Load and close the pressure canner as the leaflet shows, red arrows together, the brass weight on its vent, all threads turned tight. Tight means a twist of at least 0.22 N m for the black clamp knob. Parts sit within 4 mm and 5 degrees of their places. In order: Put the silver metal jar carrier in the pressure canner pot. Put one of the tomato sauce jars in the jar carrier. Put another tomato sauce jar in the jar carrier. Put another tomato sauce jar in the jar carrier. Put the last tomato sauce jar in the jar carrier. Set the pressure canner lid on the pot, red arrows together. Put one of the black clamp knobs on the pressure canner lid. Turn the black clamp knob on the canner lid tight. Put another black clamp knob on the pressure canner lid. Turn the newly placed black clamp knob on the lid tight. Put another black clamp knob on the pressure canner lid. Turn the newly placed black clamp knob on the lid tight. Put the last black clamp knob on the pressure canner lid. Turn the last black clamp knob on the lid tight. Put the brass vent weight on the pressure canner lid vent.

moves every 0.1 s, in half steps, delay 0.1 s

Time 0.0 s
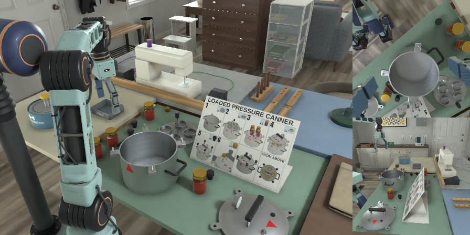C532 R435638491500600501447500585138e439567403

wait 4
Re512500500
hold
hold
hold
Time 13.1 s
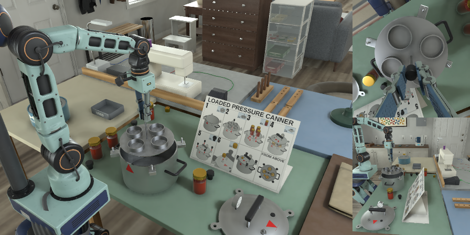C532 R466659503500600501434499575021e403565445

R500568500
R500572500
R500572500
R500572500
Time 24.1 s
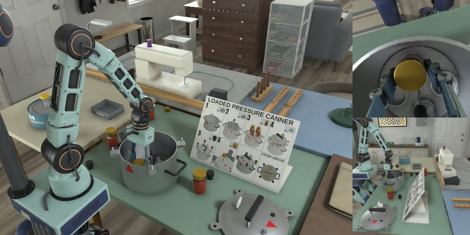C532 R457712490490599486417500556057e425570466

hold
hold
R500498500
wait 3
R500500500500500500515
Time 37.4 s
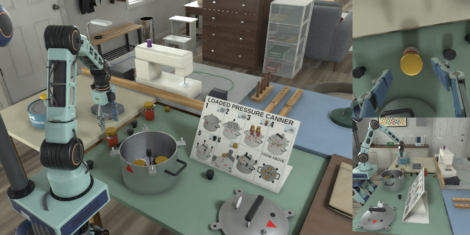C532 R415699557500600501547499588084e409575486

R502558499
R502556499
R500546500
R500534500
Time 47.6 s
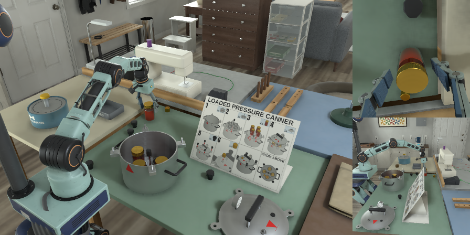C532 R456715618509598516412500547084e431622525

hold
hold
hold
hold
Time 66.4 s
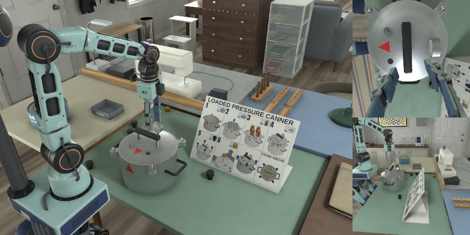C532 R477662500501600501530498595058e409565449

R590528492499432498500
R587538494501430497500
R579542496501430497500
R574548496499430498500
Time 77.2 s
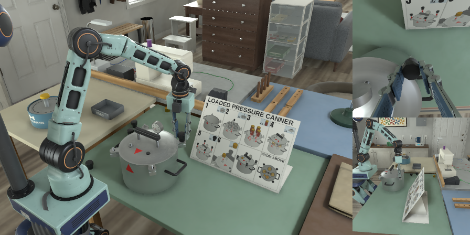C532 R501685509501600500588499453034e429575478

R500500504502580499500
R500500504500558500500e486508527
R500502504500546500500e471522561
R500502504500542500500e456538588
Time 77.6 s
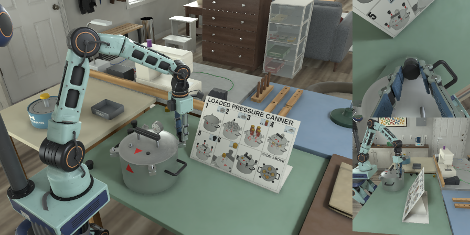C532 R501685509500600500545500411034e426576482

R500500504502538499513e456548595
R501500506502528499500e467540570
R500500504500506500500e484526540
R502500499499460498500e492514518
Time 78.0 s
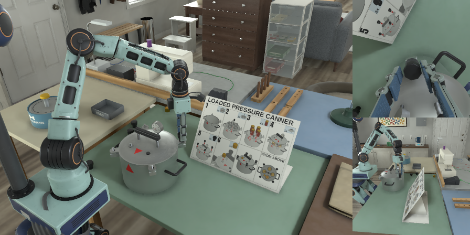C532 R501685510501600501519501402046e418584499

R500500500499414498500
R499500498499392498500
R501500497500390500500
R500500500498390501500
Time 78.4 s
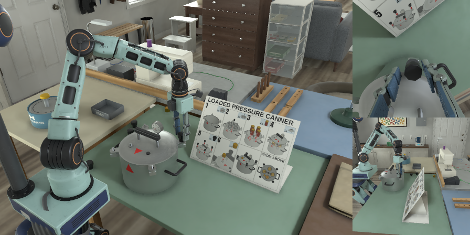C532 R501685510501600501565500424047e419583498

R503500501499390498500
R500500500499390498500
R499500498500392500500
R500500500500390500500
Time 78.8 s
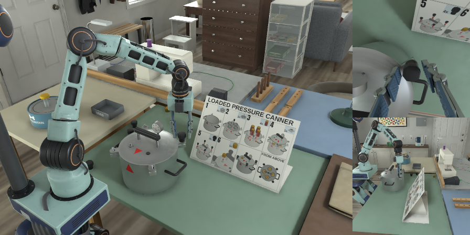C532 R501685510501600500600499495047e422579490

R502500499500390500500
R500500500500390500500
R500500500500390500500
R500500500500390500500
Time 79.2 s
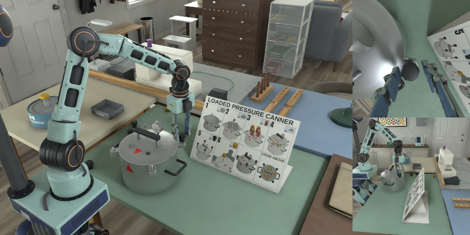C532 R501685510501600500571499570047e426577483

R500500500500392500500
R500500500499392498500
R498500501499392498500
R498500501500392500500
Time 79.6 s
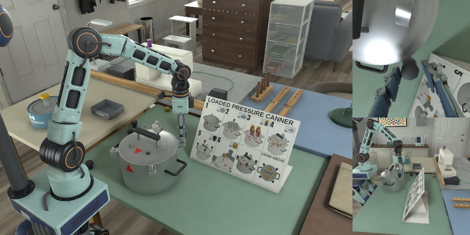C532 R501685510501600500496500600047e428575478

R500500500500390500500
R501500497500390500500
R499500498498390501500
R500500500498392501500
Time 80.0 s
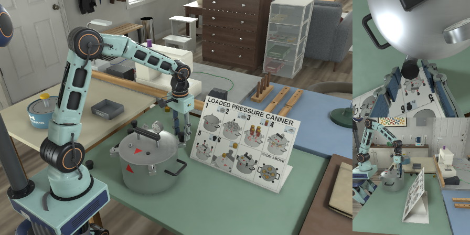C532 R501685510501600501424500565047e431574474

R500500500500392500500
R499500498500390500500
R499502498500392500500
R498502501500390500500
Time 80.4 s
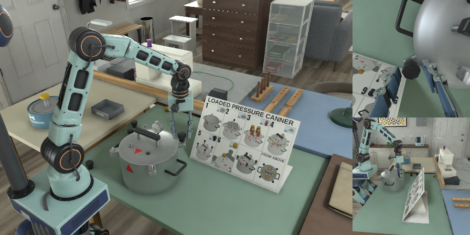C532 R501685510501600500401501490047e433574471

R500500500500388500500
R500498500500390500500
R502500499500392500500
R500500500500392500500
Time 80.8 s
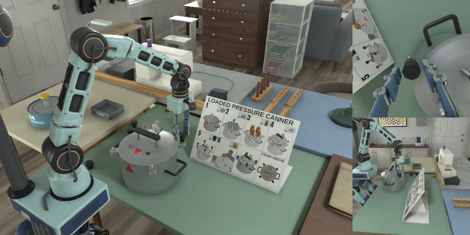C532 R501685510501600500441500419047e435574468

R500500500500398500477
R500500500500434500500
R500500500500472500500
R500500500500492500500
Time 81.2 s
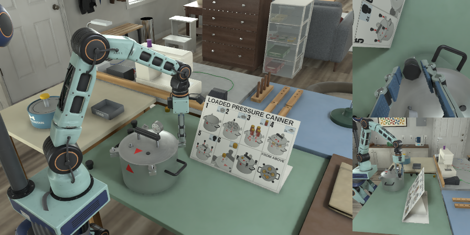C532 R501685510501600500505500400039e436574466

hold
hold
hold
hold
R501500502502546499500e490498511
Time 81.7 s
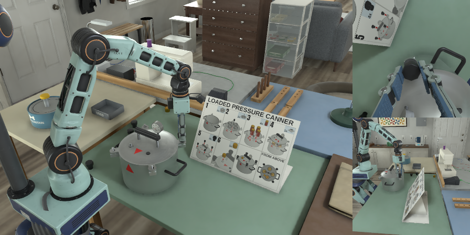C532 R501685510501600500509500400034e436574466

R499500503502590499500
R499500503500606500500
R499500503502608499500
R499500503502608499500
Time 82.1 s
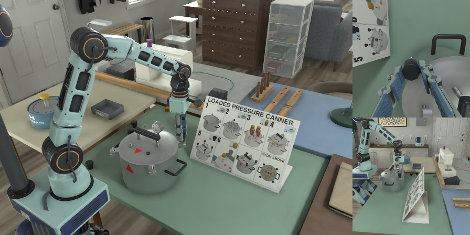C532 R501685510501600500458500409034e435574468

R499500503502608499500
R499500503502608499500
R499500503502608499500
R499500503502610499500
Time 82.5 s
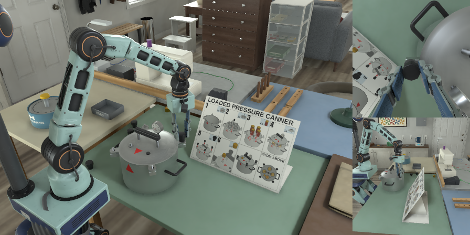C532 R501685510501600500406500467034e433574471

R500500504502608499500
R500500504502608499500
R500500504502608499500
R500500504502606499500
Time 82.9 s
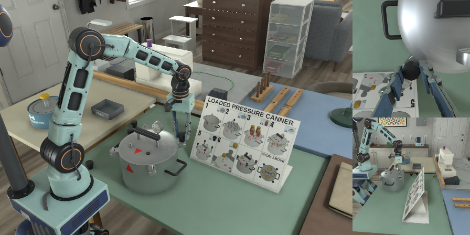C532 R501685509500600500412500547034e432574474

R500500504502606499500
R500500504502608499500e485504522
R500500504500608500500
R500500504500608500500
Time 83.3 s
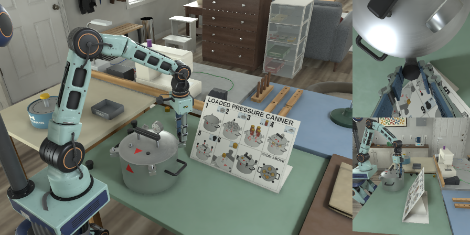C532 R501685509500600500462500593034e429575477

R500500504502608499500
R500500504502606499500
R500500504500608500500
R500500504500610500500
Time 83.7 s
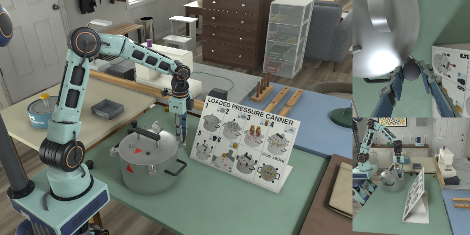C532 R501685509501600500549500587034e427576482

R500500504502608499500
R500500504502608499500
R500500504502608499500
R500500504502608499500e483514535
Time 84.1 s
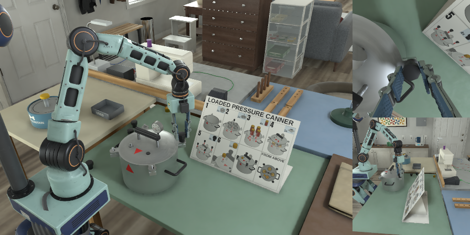C532 R501685509501600500597499524034e424578487

R500498504502608499500
R500498504502608499500
R500498504503608501500
R500498507501608502500
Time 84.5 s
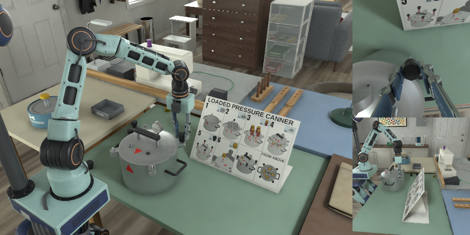C532 R501685509501600500584499446034e421581494

R500498507501602502500
R500498507503582501500e487524533
R500498507502556499500e485528534
R500498507502544499500e483540550
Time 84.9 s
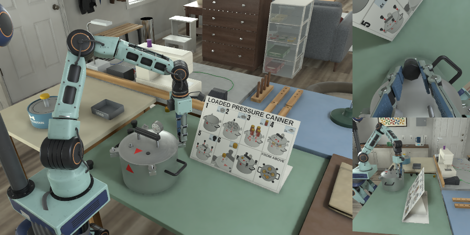C532 R501685509501600500528499404034e418586501

R499500505503542501500e480570577
R500498507503540501513e480610600
R499498510502528499500e486606582
Re492570546
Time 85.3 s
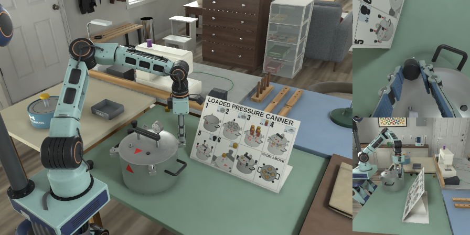C532 R501685509500600500495500400037e414601517

R500500500500470500500
R500500500500424500500e503482489
R502500499499400498500
R502502499499394498500
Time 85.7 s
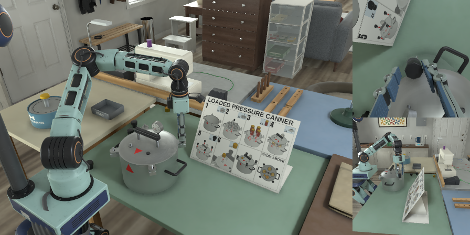C532 R501685510501600501517501401047e413607521

R501500497499394498500
R501500497499394498500e503464470
R500500500499392498500
R502500499499396498500
